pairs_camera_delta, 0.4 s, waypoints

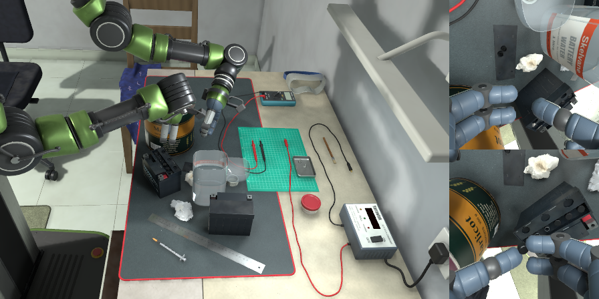R -157 -37 1080, -22 63 74, -2 76 -65, 3, tips 0 -10 129, 12 10 130, -12 9 130. L -60 -41 1131, -33 89 32, -12 29 -95, 14, tips 0 16 129, 12 -15 131, -12 -15 130. Base. Camera 862, 7 -74 -67

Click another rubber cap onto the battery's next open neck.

R: position x=-20 y=+37 z=+11 rotation rx=-11.4 ry=+5.7 rz=-6.0 grip=-2 thumb thumb_x=+0 thumb_y=+2 thumb_z=-1 index index_x=+0 index_y=-1 index_z=+0 middle middle_x=+0 middle_y=+0 middle_z=+0 | L: position x=+3 y=+19 z=+8 rotation rx=+6.4 ry=+19.2 rz=+3.2 grip=+1 thumb thumb_x=+0 thumb_y=+0 thumb_z=+0 index index_x=+0 index_y=+1 index_z=+0 middle middle_x=+0 middle_y=+0 middle_z=+0 | base forward=+0 left=+0 turn_left=+0.0
